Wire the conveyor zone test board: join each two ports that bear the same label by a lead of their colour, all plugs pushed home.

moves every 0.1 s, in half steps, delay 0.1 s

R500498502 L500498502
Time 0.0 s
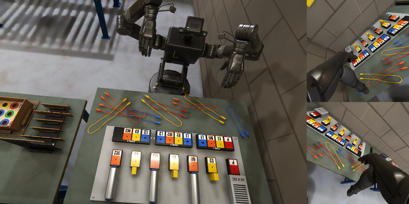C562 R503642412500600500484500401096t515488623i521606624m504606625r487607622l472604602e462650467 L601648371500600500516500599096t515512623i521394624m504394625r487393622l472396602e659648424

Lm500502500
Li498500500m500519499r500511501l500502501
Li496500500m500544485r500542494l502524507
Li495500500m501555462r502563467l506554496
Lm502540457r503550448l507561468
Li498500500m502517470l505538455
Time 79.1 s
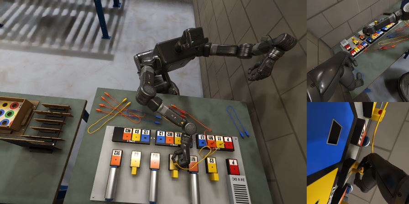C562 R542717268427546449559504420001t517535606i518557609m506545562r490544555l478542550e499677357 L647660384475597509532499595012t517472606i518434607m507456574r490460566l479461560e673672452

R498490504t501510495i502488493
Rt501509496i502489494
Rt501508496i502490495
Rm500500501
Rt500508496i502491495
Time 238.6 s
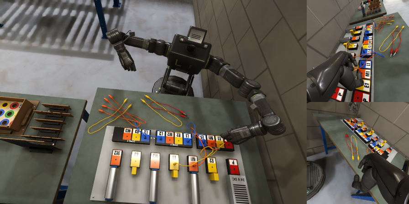C562 R474690417523597512545500411012t517528606i517566608m507544574r490540566l479539559e444692489 L607689310489597524590500544012t517473607i518434608m507456574r490460566l479461559e655673373

B490463500
B494478501
hold
hold
hold
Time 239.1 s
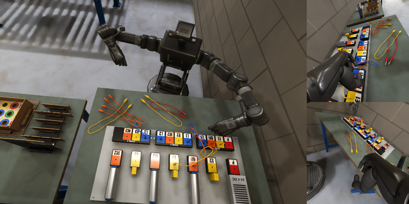C562 R463690424523597512545500411012t517528606i517566608m507544574r490540566l479539559e430692498 L596690317489597524590500544012t517473607i518434608m507456574r490460566l479461559e640674383

hold
hold
hold
hold
hold
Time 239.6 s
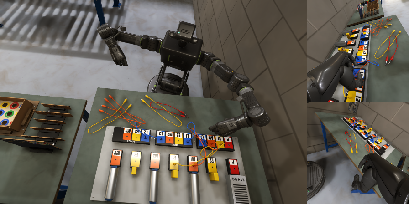C562 R463690424523597512545500411012t517528606i517566608m507544574r490540566l479539559e430692498 L596690317489596524590500544012t517473607i518434608m507456574r490460566l479461559e641674383

hold
hold
L478502518500498500500
L457508535503496501500
L433514553505492503500
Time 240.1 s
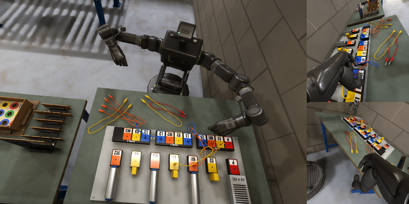C562 R463690424523597512545500411012t517528606i517566608m507544574r490540566l479539559e430692498 L594690319488596524589500545012t517473607i518434608m507456574r490460566l479461559e642674383

L420516559506488504500e537510511
L412518564506486504500e532506513
L412518566506486504500e520504508
L410518567506486506500e509504503
L412520564506486506500e500500500
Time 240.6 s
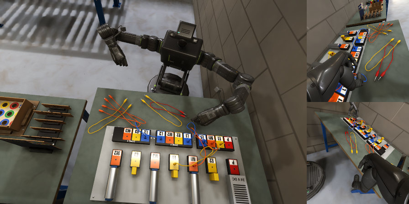C562 R463690424523597512545500411012t517528606i517566608m507544574r490540566l479539559e430692498 L572695334483595527584500554012t517473607i518434608m507456574r490460566l479461559e652676386

L412520564506486506500e491494497
L412522566506486504500e484492495
L414522566506486506500e480486496
L413524564506486506500e470484493
L413522564506486506500e467480494
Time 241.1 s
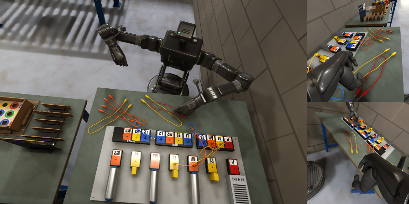C562 R463690424523597512545500411012t517528606i517566608m507544574r490540566l479539559e430692498 L549701351475592529576500565012t517473607i518434608m507456574r490460566l479461559e650674386

L413522564506486506500e458478493
L413522564506486506500e449474493
L413522564506488506500e444472495
L414522566506486506500
L415526563504486505500
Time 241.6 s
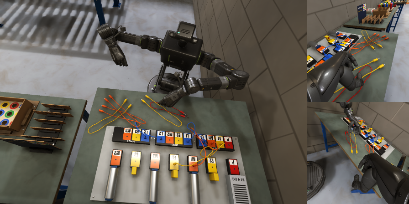C562 R463690424523597512545500411012t517528606i517566608m507544574r490540566l479539559e430692498 L525708367467589531568500573012t517472607i518434608m507456574r490460566l479461559e638668384

L419534560504486507500
L427546555504486507500
L448554540504490505500e437488501
L472554524503494503500
L490540509
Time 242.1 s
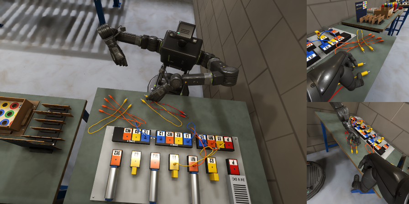C562 R463690424523597512545500411012t517528606i517566608m507544574r490540566l479539559e430692498 L507719380460587530561500579012t517473607i518434608m507456574r490460566l479461559e620662385

L499526504501498502500
L503508501
hold
hold
hold
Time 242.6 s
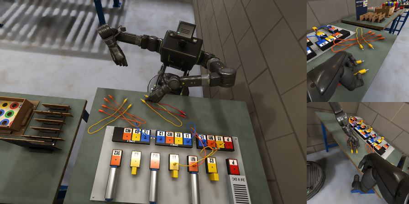C562 R463690424523597512545500411012t517528606i517566608m507544574r490540566l479539559e430692498 L506724381459586530560500580012t517473607i518434608m507456574r490460566l479461559e617663384

hold
hold
L502498499
L504498499
L504498499
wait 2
L497508505
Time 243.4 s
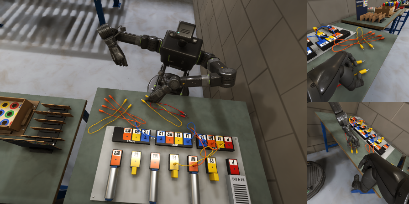C562 R463690424523597512545500411012t517528606i517566608m507544574r490540566l479539559e430692498 L506724380459586530560500580012t517473607i518434608m507456574r490460566l479461559e618663384

L492518509
L493528511
L496530508e486512494
L499524504e489506497
L501514504
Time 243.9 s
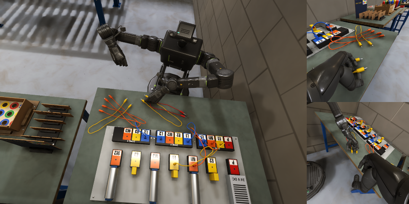C562 R463690424523597512545500411012t517528606i517566608m507544574r490540566l479539559e430692498 L504730382459586530560500580012t517473607i518434608m507456574r490460566l479461559e615666383

L503504501
hold
L503500501
hold
hold
Lt500495500i500505500
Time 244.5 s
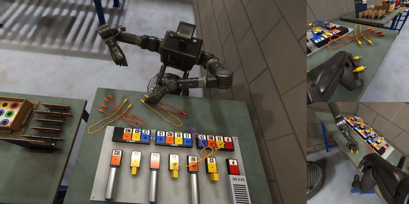C562 R463690424523597512545500411012t517528606i517566608m507544574r490540566l479539559e430692498 L504731382459586530560500580012t517473607i518434608m507456574r490460566l479461559e614666383

hold
Li501505500
Li501505500
Lt500499500i501505500
Lt500498500i500505500
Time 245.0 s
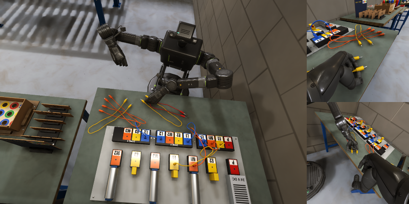C562 R463690424523597512545500411012t517528606i517566608m507544574r490540566l479539559e430692498 L504732382459586530560500580004t517468607i519441608m507456574r490460566l479461559e614666383

Lt500497498i500504498r500500499
Lt502486492i503513492m500500497r500500497l500500498
Lt503478486i505521485
Lt503476485i505522484m500500497r500500497l501500497
L504480501m500500497r500500497
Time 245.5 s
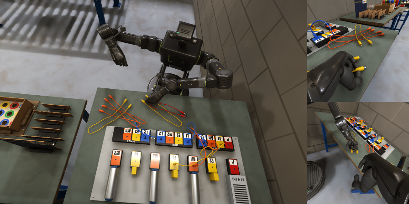C562 R463690424523597512545500411012t517528606i517566608m507544574r490540566l479539559e430692498 L504732382459586530560500580001t518466606i518443608m507456571r490460564l479461557e614666383

L510446499t503476484i505523483m500500497r500500497l501499498
L516426497m500500497r500500497l500500498
L520430496m500500497r500500497l500500498
L518454496e520482510
L512478498m500500497r500499497l500499498
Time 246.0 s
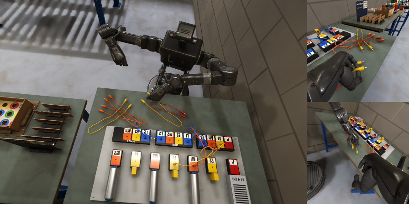C562 R463690424523597512545500411012t517528606i517566608m507544574r490540566l479539559e430692498 L507719381459586530560500580000t517465606i519443609m507456567r490460560l479461554e619662385

hold
hold
Lm500499498r500499499l500499499
L504496499
L520488485500502500500
L540478468500504500500r500499499l500499499
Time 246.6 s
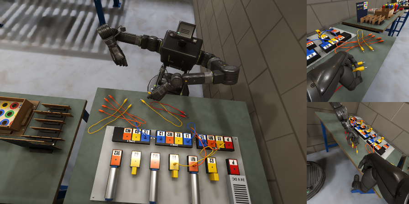C562 R463690424523597512545500411012t517528606i517566608m507544574r490540566l479539559e430692498 L508718381459586530560500580001t517465606i519443609m507455563r490459557l478459552e620660386

L562468451500506500500
L576462444500506500500
L590466446500508500500r499499499e580532501
L594472453500508500500
L600478459500508500500
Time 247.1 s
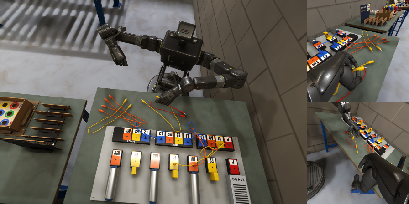C562 R463690424523597512545500411012t517528606i517566608m507544574r490540566l479539559e430692498 L524711369461586532563500577001t517465606i519443609m507455563r490458556l478458551e637666385

L603486469500508500500
L608492477500510500500e583540523
L608498484500510500500e579538529
L610500488500508500500e579538535
L610500488500508500500e568538535
